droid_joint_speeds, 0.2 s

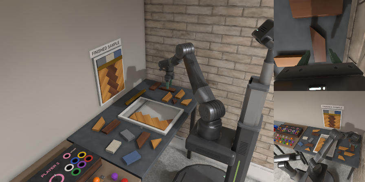R joints 35 55 61 0 64 -36, 534 -413 48, 0 0 -100, 2 -100 0, 64. Torso joints 407. Base. Camera -152 1126 946, 49 -72 -49, -84 -54 -5

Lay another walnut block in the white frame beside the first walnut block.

[0.00, 0.09, 0.00, 0.00, -0.09, 0.00, 0.42, 0.000, 0.000, 0.000, 0.00]
